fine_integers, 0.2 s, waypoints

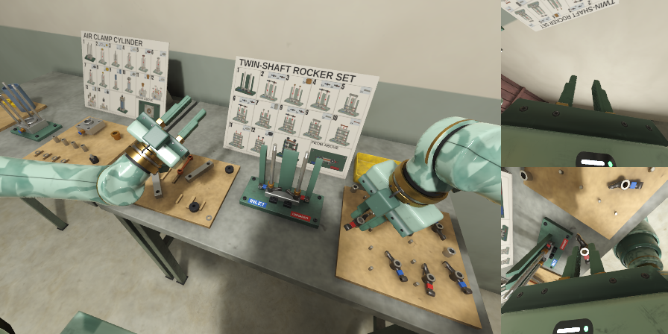R 418 -129 140, 8 20 -98, -76 -62 -19, 16. L 497 247 277, 83 -42 37, 20 84 51, 30. Base. Camera 144 22 523, 66 19 -72, 27 -96 0
41827,-12924,13963,-26494,12400,141,1632,49679,24689,27731,5985,10327,930,2971,0,0,0

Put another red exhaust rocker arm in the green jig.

44299,-10304,18689,-22499,15257,1054,928,49585,22035,27835,6467,10312,1146,2971,-1,1,0
